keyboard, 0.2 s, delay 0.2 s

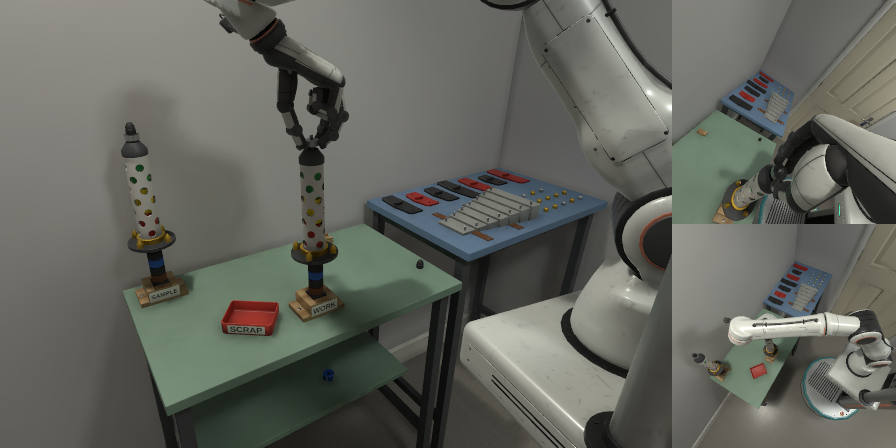R -48 211 851, 1 100 2, 89 -2 45, 20, tips 20 45 176, 34 89 178, 8 85 177, -14 61 80, -31 59 72. Base. Camera 1330, 0 42 91, 100 0 0

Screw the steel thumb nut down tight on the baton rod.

> d1 r1 q15 z7 thumb 0 -2 0 index 0 2 0 middle 0 2 0
